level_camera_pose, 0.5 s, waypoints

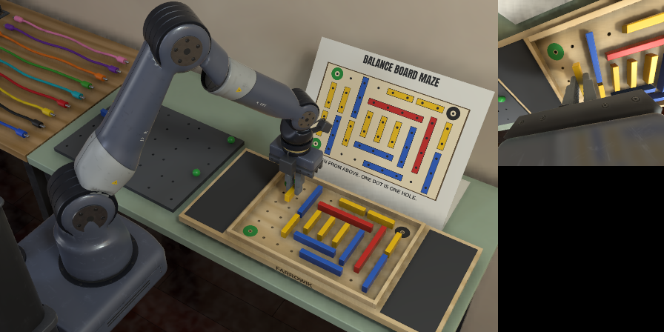R 81 1039 1042, -1 100 -1, 83 0 -56, 11. Base. Camera 1130, -1 68 73, 100 2 0
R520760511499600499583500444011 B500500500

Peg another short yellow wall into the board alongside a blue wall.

R520760511499600499583500444000
